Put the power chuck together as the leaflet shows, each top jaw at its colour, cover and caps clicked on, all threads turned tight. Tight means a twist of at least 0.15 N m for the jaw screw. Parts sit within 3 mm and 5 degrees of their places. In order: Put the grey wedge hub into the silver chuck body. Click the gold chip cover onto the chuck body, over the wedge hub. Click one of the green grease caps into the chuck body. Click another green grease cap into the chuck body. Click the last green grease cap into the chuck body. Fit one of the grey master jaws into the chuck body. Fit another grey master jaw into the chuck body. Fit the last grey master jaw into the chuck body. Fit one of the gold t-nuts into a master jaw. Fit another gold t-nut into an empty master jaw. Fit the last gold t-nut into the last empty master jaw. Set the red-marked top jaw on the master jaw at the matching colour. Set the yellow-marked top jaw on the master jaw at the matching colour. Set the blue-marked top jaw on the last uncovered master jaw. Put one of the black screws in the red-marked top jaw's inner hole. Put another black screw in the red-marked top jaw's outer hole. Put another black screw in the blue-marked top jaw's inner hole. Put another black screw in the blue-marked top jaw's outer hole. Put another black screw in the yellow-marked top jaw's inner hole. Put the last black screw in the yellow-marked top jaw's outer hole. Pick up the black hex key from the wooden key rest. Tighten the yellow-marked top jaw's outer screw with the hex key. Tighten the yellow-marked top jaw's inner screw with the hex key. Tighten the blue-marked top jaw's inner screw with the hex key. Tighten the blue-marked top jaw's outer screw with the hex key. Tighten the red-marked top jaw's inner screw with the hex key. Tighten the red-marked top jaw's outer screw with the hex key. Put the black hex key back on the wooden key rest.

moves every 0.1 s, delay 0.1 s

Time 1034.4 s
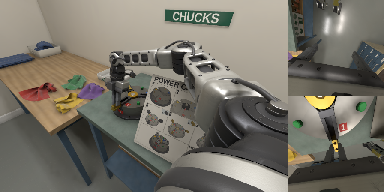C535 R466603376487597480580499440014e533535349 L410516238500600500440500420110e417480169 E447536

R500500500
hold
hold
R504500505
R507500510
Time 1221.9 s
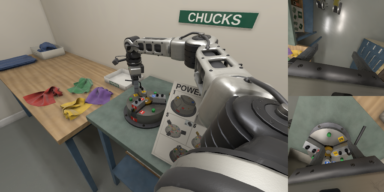C535 R489592398500600500477500597072e540530348 L410516238500600500440500420110e418480169 E447536

R539500512501493500500
R540500498501493500500
R531500490500495500500
R516500490500497500500
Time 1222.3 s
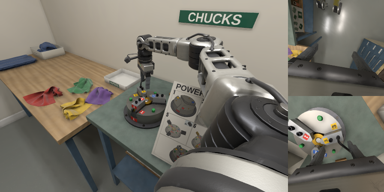C535 R504592404500600500467500594072e547531347 L410516238500600500440500420110e417480169 E447536

R498501498500498501500
R484501507499500502488
R476500512499500502500
R477500512499500502474
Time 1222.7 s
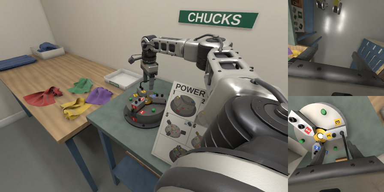C535 R504592404498600500464500593060e549531347 L410516238500600500440500420110e417480169 E447536

R486500507
hold
R500500500
R500500500500500501466
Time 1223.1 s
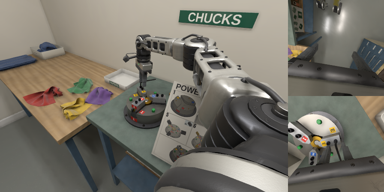C535 R498592407497600498464500593034e541532348 L410516238500600500440500420110e418480169 E447536

hold
hold
hold
hold
hold
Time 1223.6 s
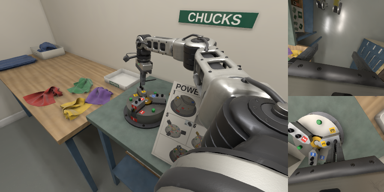C535 R498592407496600499464500593005e541532348 L410516238500600500440500420110e417480169 E447536

R500501499500508499500
R500502498500516498500
R500502498500522498500
R500502498499525498500
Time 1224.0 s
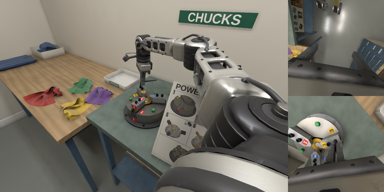C535 R498592407497600500478500598005e541532348 L410516238500600500440500420110e417480169 E447536

R500501497500526498500e500495500
R500501497500526498500
R500501497500526498500
R499501497500526499500
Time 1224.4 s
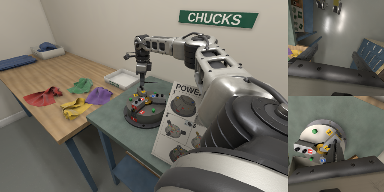C535 R498592406499600500515500599005e542530348 L410516238500600500440500420110e417480169 E447536

R499501497500526500500
R499501498500527500500
R499501498499527500500
R499501498499527499500
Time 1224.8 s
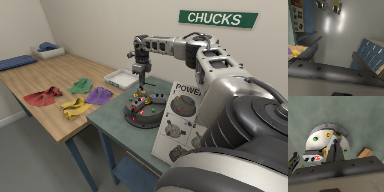C535 R498592405499600500555500584005e542530348 L410516238500600500440500420110e417480169 E447536

R498501498500526499500
R498501498500526499500
R498501498500527500500
R498501498500526500500
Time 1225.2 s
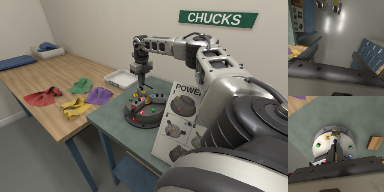C535 R497592404500600500579500562006e542530348 L410516238500600500440500420110e417480169 E447536

R498501499499520499500
R499501499499514499500
R499501499500512499500
R499501499500511500500
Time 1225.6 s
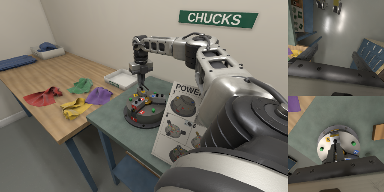C535 R497592404500600500591500541006e542531348 L410516238500600500440500420110e417480169 E447536

R499501499500510500500
R499501499499510499500
R499501499499510499500
R499501499500509499500
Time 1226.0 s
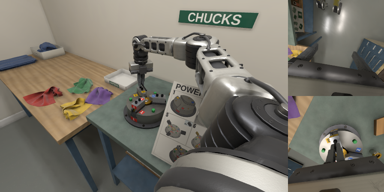C535 R496592403499600500596501529006e542531348 L410516238500600500440500420110e417480169 E447536

R499501499500508499500
R500500500500499500500
hold
hold
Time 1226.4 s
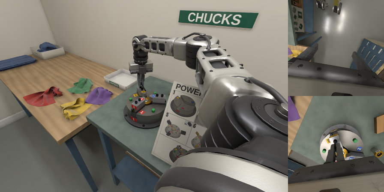C535 R496592403499600500596501527006e543531348 L410516238500600500440500420110e417480169 E447536

hold
hold
R500500500500498500500
R500499500500495500500
R500496500500496500500
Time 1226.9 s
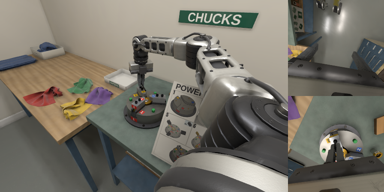C535 R496592403499600500596501529005e543531348 L410516238500600500440500420110e417480169 E447536

R500493500
R500491500
R500491500
R500492500
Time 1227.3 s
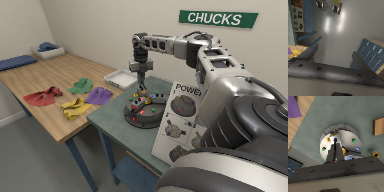C535 R496590403499600500595501532005e543530348 L410516238500600500440500420110e417480169 E447536

R500494500
hold
hold
hold
R501500494500508499500
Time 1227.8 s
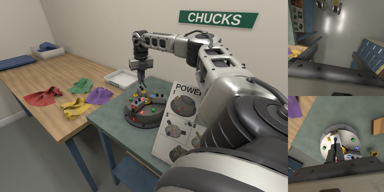C535 R496588403499600500595501532005e543529348 L410516238500600500440500420110e417480169 E447536

R503501488499516499500
R504500486499519500500
R503500488500516500500
R501500493500510500500
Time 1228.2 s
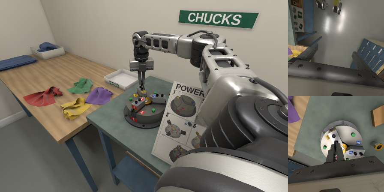C535 R497588400500600500599500514005e547529347 L410516238500600500440500420110e417480169 E447536

R501500497
hold
R500500500
hold
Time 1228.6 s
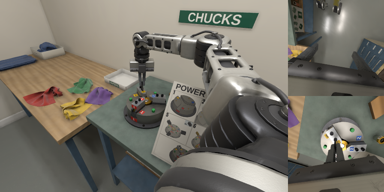C535 R498588398500600500600500505005e549529347 L410516238500600500440500420110e417480169 E447536

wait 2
R500503500501499500500
R500505500
R501505500
R501504500
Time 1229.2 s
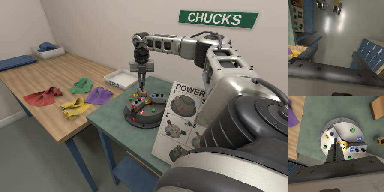C535 R498589398500600501600500506005e549530347 L410516238500600500440500420110e417480169 E447536

R500504500
R500503500
R499502500501503500500
R499502500501507500500
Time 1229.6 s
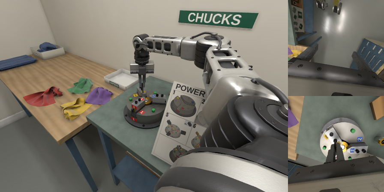C535 R498590398500600501600500505005e549530347 L410516238500600500440500420110e417480169 E447536

R499502500500508501500
R499502500499508501500
R499501500500508500500
R499500500500507500500
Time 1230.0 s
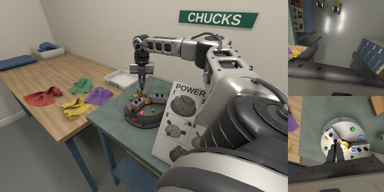C535 R498591397499600501600501495005e550530347 L410516238500600500440500420110e417480169 E447536

R499502500500502500500
R500503500500498500500
hold
R500501500500501500500
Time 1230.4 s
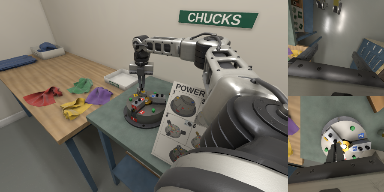C535 R497591398500600501600500491005e549530347 L410516238500600500440500420110e417480169 E447536

hold
hold
R500501500500500500540
R500501500500500500540
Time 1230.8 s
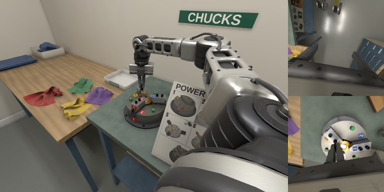C535 R498591398500600502599500490005e549530347 L410516238500600500440500420110e417480169 E447536

R500501500500500500540
R500501500500500500534
hold
hold
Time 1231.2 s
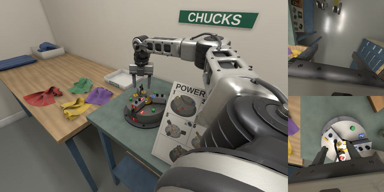C535 R497592397500600502599500490072e549531347 L410516238500600500440500420110e417480169 E447536

R499499499499499500500
R494498493499497500500
R488498486499496500500
R482499483499495499500
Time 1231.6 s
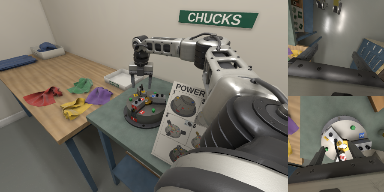C535 R496591395500600501600500493072e549530347 L410516238500600500440500420110e417480169 E447536

R477500486499494500500
R469500495500492500500
R465500505500490500500e465494504
R469500517500490500500e459497503
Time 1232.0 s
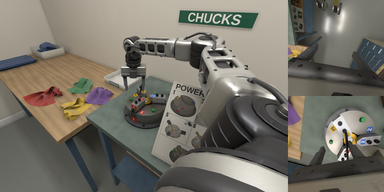C535 R485591391500600500600500503073e539529348 L410516238500600500440500420110e417480169 E447536

R481500529500490500500
R499501533500490500500
R513501531500490500500
R528500522500490500500
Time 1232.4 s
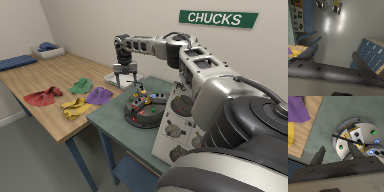C535 R479591401501600499599500516072e527530348 L410516238500600500440500420110e418480169 E447536

R537500510501490500500
R539500494501491500500
R534500479500491500500
R521500466500490500500
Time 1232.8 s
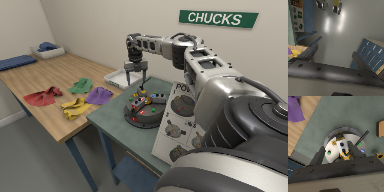C535 R492591406501600500595500530072e536531349 L410516238500600500440500420110e417480169 E447536

R507500460500490500500
R490500461500490500500
R476500468499490500500
R467500482499490500500
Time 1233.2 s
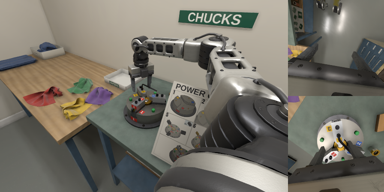C535 R496591391500600501590499544072e552531346 L410516238500600500440500420110e417480169 E447536

R463501497499490500500
R469501514499490500500e462494506
R479500526500490500500e462497505
R495499534500490501500e472502502
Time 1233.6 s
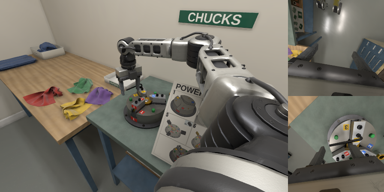C535 R482592390501600499581500558072e537529349 L410516238500600500440500420110e418480169 E447536

R510501533500490500500e483504500
R526501526501491500500e502502500
R536500515501490500500
R541500499500490500500
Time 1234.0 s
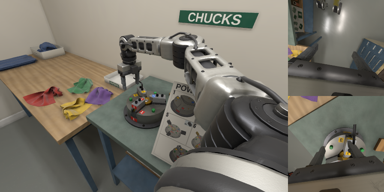C535 R488592402500600500572500569072e537530349 L410516238500600500440500420110e418480169 E447536

R537500483500490500500
R526500470500490500500
R513500462500491500500
R496500462500491500500
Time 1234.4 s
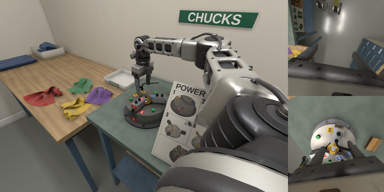C535 R500592396500600500562500578072e552531346 L410516238500600500440500420110e417480169 E447536

R482500467500490500500
R470500480499490500500
R465500494499490500500
R468500511499490500500
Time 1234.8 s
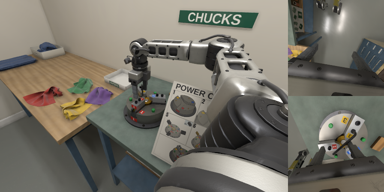C535 R494592383500600500550500586072e556531345 L410516238500600500440500420110e417480169 E447536

R477501524500490500500
R491501533500490500500e472497504
R507500536500490500500
R523499530500490500500
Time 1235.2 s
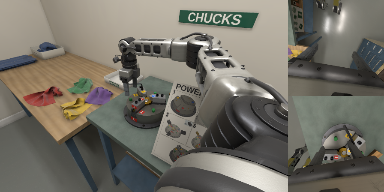C535 R485592391501600500537500593072e542530348 L410516238500600500440500420110e418480169 E447536

R535501520500490500500
R541501505501491500500
R539500489501490500500
R530499475500490500500
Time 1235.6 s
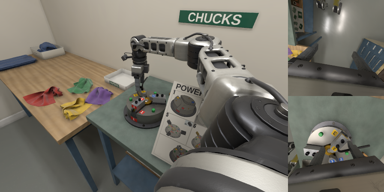C535 R500592399500600500521500598072e552531346 L410516238500600500440500420110e417480169 E447536

R518500466500490500500
R501500463500490500500
R487500466499490500500
R474500477499491500500
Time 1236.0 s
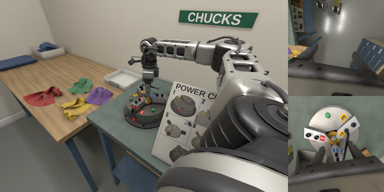C535 R505592387500600501508499600073e562532343 L410516238500600500440500420110e417480169 E447536

R467501491499491500500
R467501509500490500500
R473500523500490500500e465493510
R487500533500490500500
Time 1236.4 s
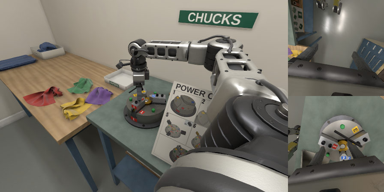C535 R493592382500600500494500600072e555532346 L410516238500600500440500420110e417480169 E447536

R502500538500490500500
R520501534500490500500
R532500526500490500500
R540500511500490500500
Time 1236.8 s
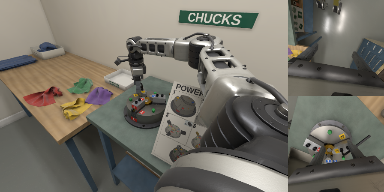C535 R493592397500600499479501598072e545531348 L410516238500600500440500420110e418480169 E447536

R540500497501491500500
R530500489501493500500
R516500489500495500500
R497500498499497501500
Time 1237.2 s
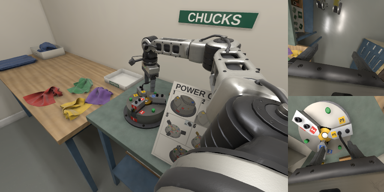C535 R508592398500600500466500594072e557532345 L410516238500600500440500420110e417480169 E447536

R483500508499500502488
R476500512499500503500
R478501512499500502467
R487501507
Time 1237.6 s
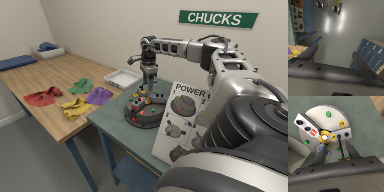C535 R504592399498600499464500593060e553532346 L410516238500600500440500420110e417480169 E447536

R495500503
hold
R500500500500500501466
hold
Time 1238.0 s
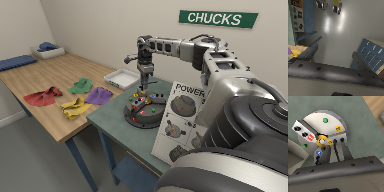C535 R500592401497600498464501593034e548532347 L410516238500600500440500420110e417480169 E447536

R500500500
hold
hold
hold
R500501499500508499500
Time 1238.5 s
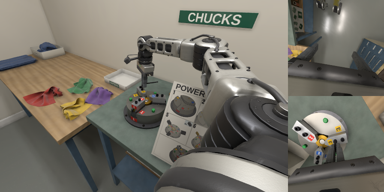C535 R500592401496600498464500593005e548532347 L410516238500600500440500420110e417480169 E447536

R500502499500516498500
R500502498500521498500
R500502497500524498500
R500502497500526498500
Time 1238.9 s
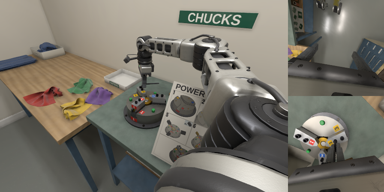C535 R500592401498600499488501599005e548532347 L410516238500600500440500420110e417480169 E447536

R500501497500526498500
R499502497500526499500e499495500
R499502497500526500500
R499502497500525500500
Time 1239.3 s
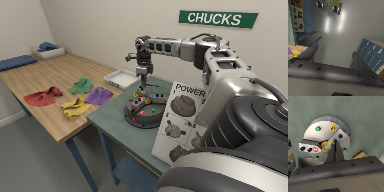C535 R500593400500600500526500597005e549531347 L410516238500600500440500420110e417480169 E447536

R499501497500525500500
R499501497500526500500
R498501498499526500500
R498501498499526500500
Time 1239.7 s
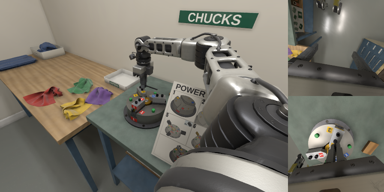C535 R500593399500600500559500581005e549531347 L410516238500600500440500420110e417480169 E447536

R498502498500525500500
R498502498500519500500
R498501499500513500500
R498501499500510500500
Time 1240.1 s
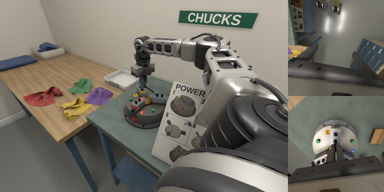C535 R499593398500600500581500559005e549531347 L410516238500600500440500420110e417480169 E447536

R498501499500510500500
R498501499500510500500
R498501499500509500500
R498501499500509500500
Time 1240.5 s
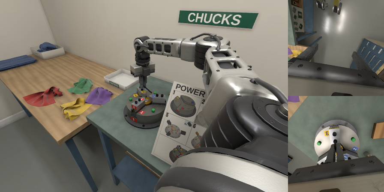C535 R499593398500600500588500548005e549531347 L410516238500600500440500420110e417480169 E447536

R498501499500510500500
R498501499500510500500
R498501499500510500500
R498501499500510500500
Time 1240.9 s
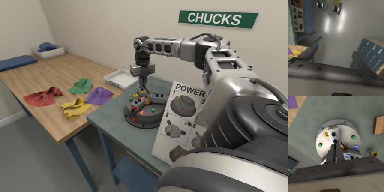C535 R499593398500600500593500537006e549531347 L410516238500600500440500420110e417480169 E447536

R500500500500498500500
hold
hold
hold
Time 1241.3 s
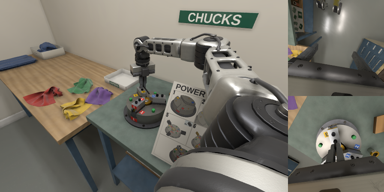C535 R499593398500600500593500537005e549531347 L410516238500600500440500420110e417480169 E447536

hold
R500500500500498500500
R500499500
R500496500
R500493500500499500500
